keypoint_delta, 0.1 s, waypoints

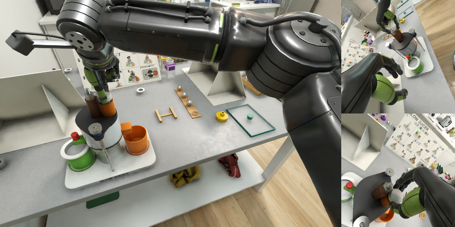R -178 260 368, -2 100 -2, -35 1 94, 28, tips 15 25 124, 23 67 125, 6 68 125, -10 43 56, -22 41 51. L -438 210 238, 0 100 0, -82 0 -57, 33, tips 15 -23 125, 24 -71 125, 7 -71 125, -10 -40 66, -21 -40 59. Base. Head 0 41. Camera 1337, 0 66 75, 100 0 0

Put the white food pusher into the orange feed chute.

R501508499493501515503499489t502519495i499491498m500491497r500500500l501499501 L499500500497500496504500502t500500500i500499500l500500500 B500500500 E495504
